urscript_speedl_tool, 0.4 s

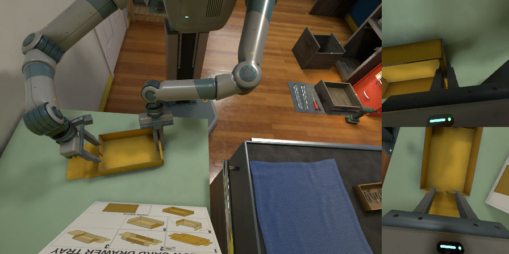R -300 732 286, 21 98 4, 22 -1 -98, 61. L -61 782 335, 11 87 -47, 98 -1 22, 9. Base. Camera 1583, 8 87 49, 100 -9 0

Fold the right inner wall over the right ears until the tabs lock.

speedl(in_tool([0.006, 0.000, -0.077, -0.10, 0.04, 0.24]), a=5) # right
rq_move(129) # right
speedl(in_tool([0.000, -0.001, 0.001, 0.00, 0.00, 0.00]), a=5) # left
rq_move(255) # left
set_base([0.000, 0.000, 0.000])
